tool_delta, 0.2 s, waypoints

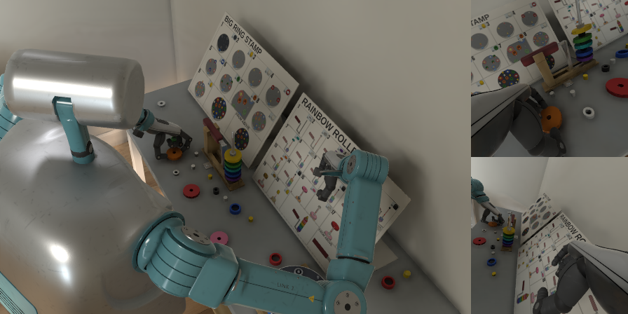R 209 973 844, -31 95 4, 11 0 99, 32, tips 16 14 109, 15 80 109, 7 44 74. L -174 1170 1127, 15 95 -27, -88 0 -48, 26, tips 17 -18 106, 17 -76 108, 7 -44 67. Base. Camera 1975, 1 72 69, 100 -1 0

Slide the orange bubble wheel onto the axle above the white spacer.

R500500500500500500501t500500500i501500500m500500499 L511499472500500500485t499497499i501505499m500500497 B500500500
